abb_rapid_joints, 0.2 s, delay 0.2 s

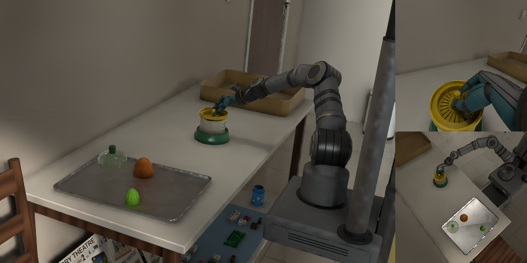R joints 73 52 40 77 24 18 -13, 564 -357 111, 53 42 -74, 64 -77 1, 4, tips 13 28 104, 13 52 105, 6 38 53. Torso joints 458. Base. Camera -130 1354 782, 38 -85 -38, -90 -43 6
MoveAbsJ [73.0,52.5,39.8,77.3,24.5,18.2,-13.5], vmax, fine, tool0;
g_MoveTo 4.0;
Set_thumb [13.0,28.4,104.2];
Set_index [12.9,52.1,105.0];
Set_middle [5.8,37.8,53.0];
Set_torso [457.9];
Set_base [0.0,0.0,0.0];

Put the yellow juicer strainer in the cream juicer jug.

MoveAbsJ [73.2,53.4,40.2,77.6,24.4,17.3,-14.2], vmax, fine, tool0;
g_MoveTo 0.6;
Set_thumb [13.2,38.3,100.7];
Set_index [14.1,42.7,102.1];
Set_middle [5.8,37.9,52.9];
